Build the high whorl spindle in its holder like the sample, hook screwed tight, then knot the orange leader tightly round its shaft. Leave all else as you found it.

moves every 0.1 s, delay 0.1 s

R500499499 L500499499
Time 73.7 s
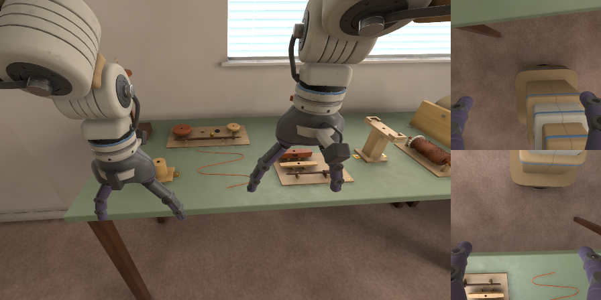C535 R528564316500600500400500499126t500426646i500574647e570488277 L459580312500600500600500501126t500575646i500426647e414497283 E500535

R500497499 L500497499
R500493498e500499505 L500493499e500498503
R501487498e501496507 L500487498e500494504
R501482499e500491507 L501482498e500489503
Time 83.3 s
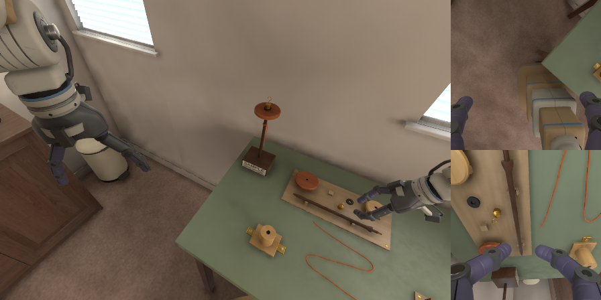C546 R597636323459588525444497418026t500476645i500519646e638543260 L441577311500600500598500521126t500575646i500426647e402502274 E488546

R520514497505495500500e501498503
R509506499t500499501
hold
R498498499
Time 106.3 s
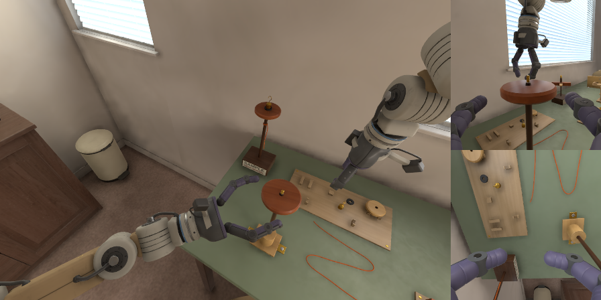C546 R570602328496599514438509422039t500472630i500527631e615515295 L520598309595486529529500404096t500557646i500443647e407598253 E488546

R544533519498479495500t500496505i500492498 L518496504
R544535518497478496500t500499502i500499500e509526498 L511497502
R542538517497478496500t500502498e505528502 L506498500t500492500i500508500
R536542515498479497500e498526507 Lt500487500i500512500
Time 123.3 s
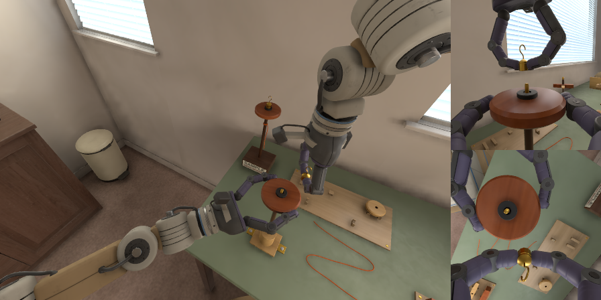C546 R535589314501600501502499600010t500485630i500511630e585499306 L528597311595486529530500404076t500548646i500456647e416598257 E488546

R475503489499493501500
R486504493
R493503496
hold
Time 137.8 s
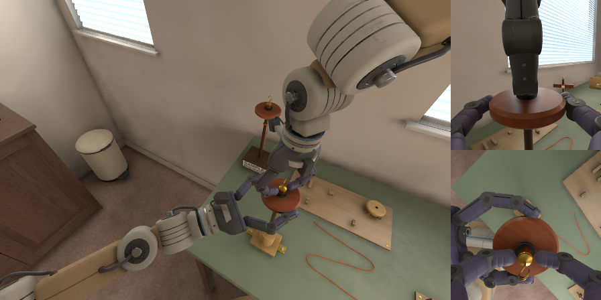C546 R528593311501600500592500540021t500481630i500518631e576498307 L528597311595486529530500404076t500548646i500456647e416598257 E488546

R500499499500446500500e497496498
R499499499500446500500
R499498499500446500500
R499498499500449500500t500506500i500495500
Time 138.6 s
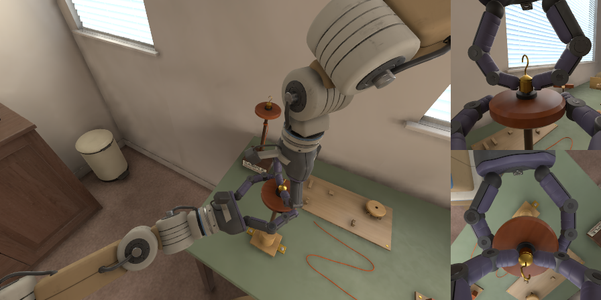C546 R528593311501600500485500599013t500484630i500514631e575495305 L528597311595486529530500404076t500548646i500456647e416598257 E488546

Rt500506496i500490494
R500499499500500500500t500510494i500487491
Rt500509495
R500498499501504500500t500510496i500487493
R500498498501522500500
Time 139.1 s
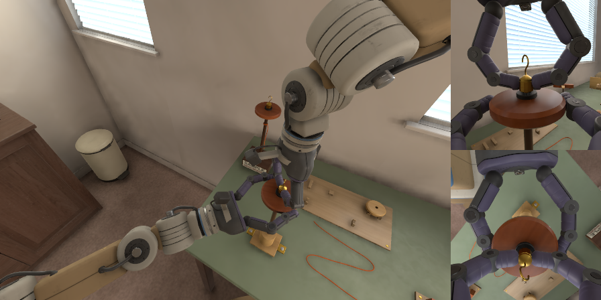C546 R528594311501600500486500599011t500485629i500513630e575495305 L528597311595486529530500404076t500548646i500456647e416598257 E488546

R500498499500543500500
R500499499500553500500i500486492
R500499499500554500500e501503502
R501499498500554500500
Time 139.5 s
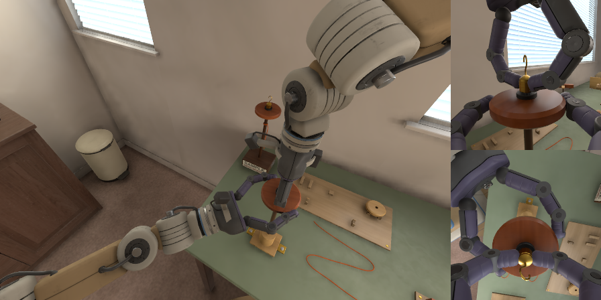C546 R528593311501600500554500584010t500486630i500513630e576497306 L528597311595486529530500404076t500548646i500456647e416598257 E488546

R501499498500554500500
R500499498501554500500
R500499499501554500500e500502502
R500499498500555500500
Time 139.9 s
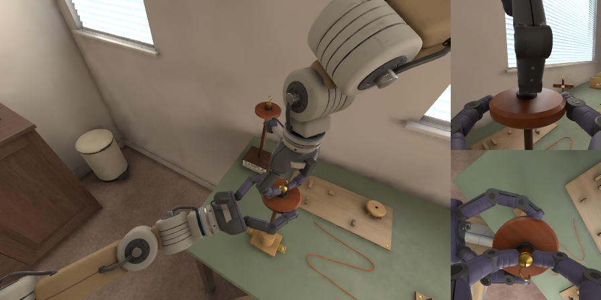C546 R528594311500600500598499519010t500486630i500513630e576498307 L528597311595486529529500404076t500548646i500456647e416598257 E488546

R499499498500554500500
R499498498500555500500
R499499498500555500500e501502501
R499499498500554500500
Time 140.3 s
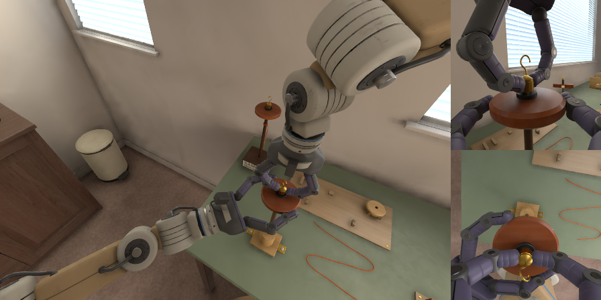C546 R528594311501600500587499451010t500486630i500513630e577500308 L528598311595486529529500404076t500548646i500456647e416598257 E488546

R499498498501555500500
R499498499501555500500
R499499499500554500500e500502502
R499499498500554500500
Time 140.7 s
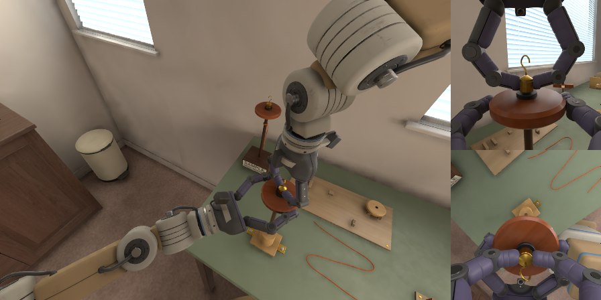C546 R528594311500600500515500401010t500486630i500513630e577501308 L528597311595486529530500404076t500548646i500456647e416598257 E488546

R499498498500555500500
R499498499500554500500
R499499499500554500500e500503502
R499499499500554500500
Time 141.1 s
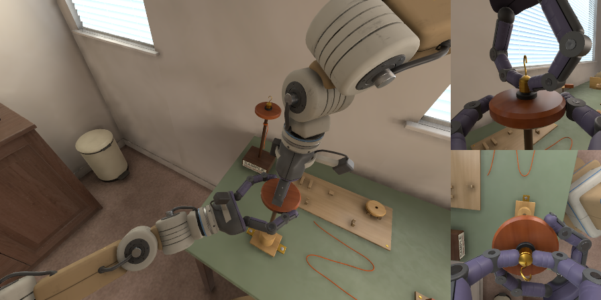C546 R528594311500600500438500421010t500486630i500513630e577502309 L528597311595486529530500404076t500548646i500456647e416598257 E488546

R499498499500555500500
R499499499500554500500
R499499499501554500500e499501501
R500499499501554500500
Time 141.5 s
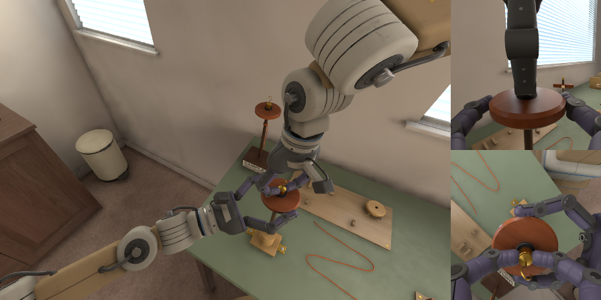C546 R528594311500600500400500491010t500486630i500513630e577504310 L528598311595486529530500404076t500548646i500456647e416598257 E488546

R500499499500555500500
R500499500500555500500
R500499500500552500500t500506496i500489494e500502501
R500499499500538501500t500502499i500496499
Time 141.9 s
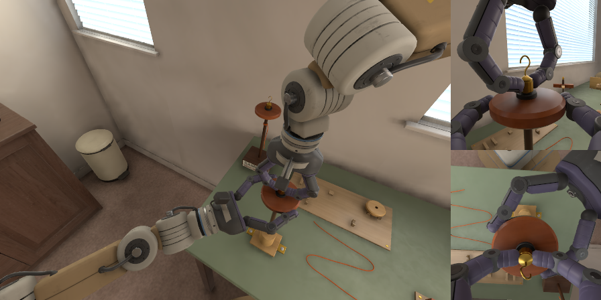C546 R528594311501600500424500565010t500486630i500513630e578505311 L528598311595486529530500404076t500548646i500456647e416598257 E488546

R500499499501524501500t500499500i500501500
R500498499501511500500t500497500i500503500
R500499499500503500500t500495500i500505499
Ri500504500
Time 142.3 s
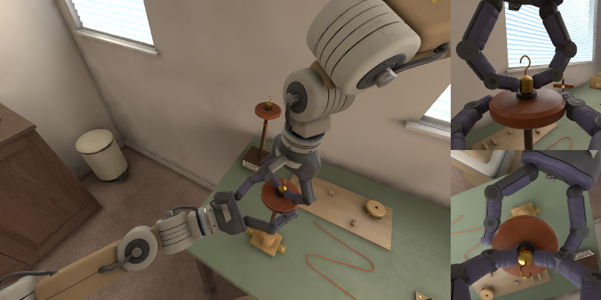C546 R528594311500600500440499580016t500483630i500515630e578505311 L528598311595486529530500404076t500548646i500456647e416598257 E488546

Rt500498500i500503500
R499498498500496500500
R499498498500478500500
R500499498500457500500
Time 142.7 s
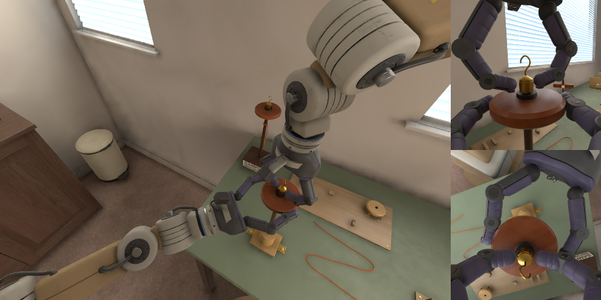C546 R528594311500600500429500571021t500481630i500518630e578505311 L528598311595486529530500404076t500548646i500456647e416598257 E488546

R500499499501448500500
R500499499501446500500e498495498
R499499498500445500500
R499499498500446499500
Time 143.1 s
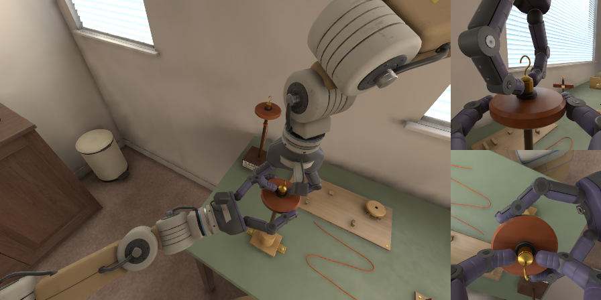C546 R528594311499600500400499499021t500481630i500518630e578504310 L528598311595486529530500404076t500548646i500456647e416598257 E488546

R500499498500446500500
R500498498501445500500e499496497
R500498498501446500500
R500498499501445499500
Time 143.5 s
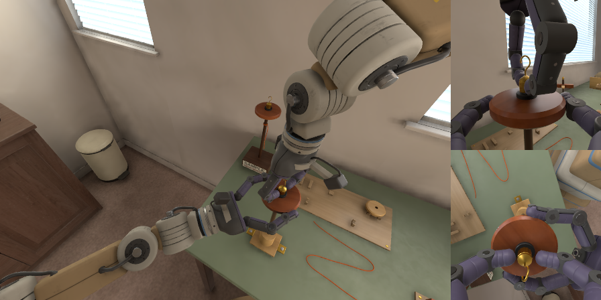C546 R528594311499600501431500427021t500481630i500518630e578502309 L528597311595486529530500404076t500548646i500456647e416598257 E488546

R500499499500445500500
R500499499500445500500e499496498
R500499499500445500500
R500498498501446500500
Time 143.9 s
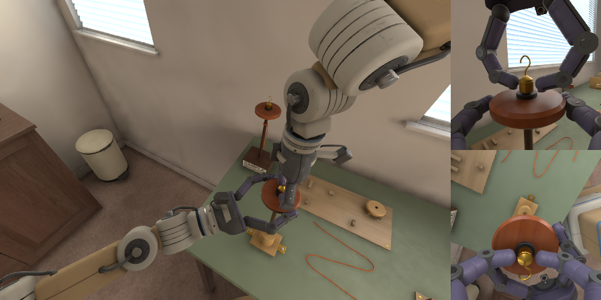C546 R528594311500600500506500400021t500481630i500518630e578501309 L528598311595486529530500404076t500548646i500456647e416598257 E488546

R500499498501446500500
R500499499501446500500e498496498
R500499499500445499500
R501498499500445499500
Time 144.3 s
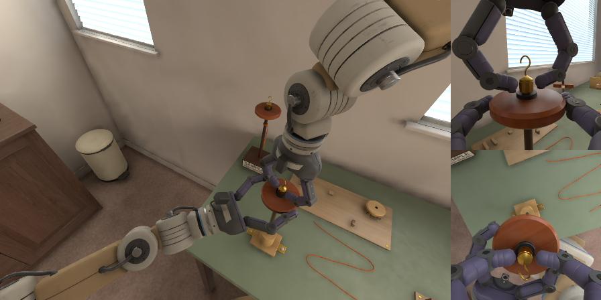C546 R528594311500600500577500436021t500481630i500518630e577500308 L528598311595486529530500404076t500548646i500456647e416598257 E488546

R500498499500446500500
R500499500501446500500e500497498
R500499500501445500500
R500499499500447500500
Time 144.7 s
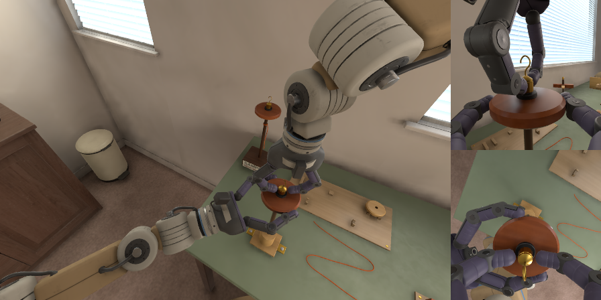C546 R528594311500600501599500511021t500481630i500518630e577499307 L528598311595486529530500404076t500548646i500456647e416598257 E488546

R499499499500446500500e498496498
R499499499500444500500
R500498499501445500500
R500498499500446500500
